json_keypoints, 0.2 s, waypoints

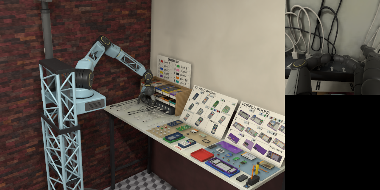R 799 251 31, 12 8 -99, -19 98 5, 7, tips 0 -17 158, 30 95 176, 0 13 160, -30 95 177. Camera -784 -1840 1063, 55 76 -34, 81 -58 1
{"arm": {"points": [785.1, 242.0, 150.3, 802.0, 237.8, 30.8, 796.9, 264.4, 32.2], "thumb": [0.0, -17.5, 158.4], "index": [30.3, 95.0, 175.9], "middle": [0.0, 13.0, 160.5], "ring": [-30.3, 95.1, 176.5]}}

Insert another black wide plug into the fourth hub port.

{"arm": {"points": [787.4, 242.8, 150.2, 803.7, 242.2, 30.9, 800.0, 261.8, 31.9], "thumb": [0.0, -3.4, 149.4], "index": [30.3, 94.8, 176.0], "middle": [0.0, -9.0, 146.5], "ring": [-30.3, 95.0, 176.6]}}
